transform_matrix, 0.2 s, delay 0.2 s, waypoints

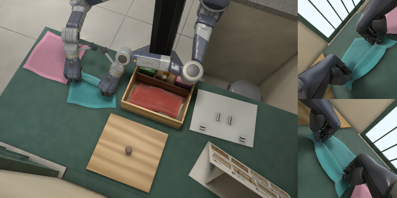R 491 -297 22, 2 0 -100, 96 28 2, 1, tips 14 35 126, 20 52 126, 4 50 127, -13 47 122, -27 49 109. L 502 -143 27, 3 0 -100, -92 40 -3, 0, tips 14 -37 126, 20 -52 126, 4 -52 126, -13 -47 122, -27 -49 110. Base. Camera 896 139 1130, -36 -6 -93, -32 94 7
right matrix: -0.283 0.959 0.024 0.491 0.959 0.283 0.000 -0.297 -0.006 0.023 -1.000 0.022; gripper: 0.001; thumb: 0.014 0.035 0.126; index: 0.020 0.052 0.126; middle: 0.004 0.050 0.127; ring: -0.013 0.047 0.122; little: -0.027 0.049 0.109
left matrix: -0.399 -0.917 0.028 0.502 -0.917 0.399 -0.002 -0.143 -0.010 -0.027 -1.000 0.027; gripper: 0.000; thumb: 0.014 -0.037 0.126; index: 0.020 -0.052 0.126; middle: 0.004 -0.052 0.126; ring: -0.013 -0.047 0.122; little: -0.027 -0.049 0.110
base: 0.000 0.000 0.000

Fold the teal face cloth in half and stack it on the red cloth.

right matrix: -0.283 0.959 0.003 0.486 0.959 0.283 0.002 -0.295 0.001 0.004 -1.000 0.029; gripper: 0.000; thumb: 0.017 0.058 0.117; index: 0.020 0.041 0.121; middle: 0.005 0.042 0.123; ring: -0.013 0.048 0.122
left matrix: -0.399 -0.917 -0.025 0.495 -0.917 0.399 0.000 -0.141 0.010 0.023 -1.000 0.033; thumb: 0.017 -0.061 0.117; index: 0.019 -0.038 0.121; middle: 0.005 -0.046 0.123
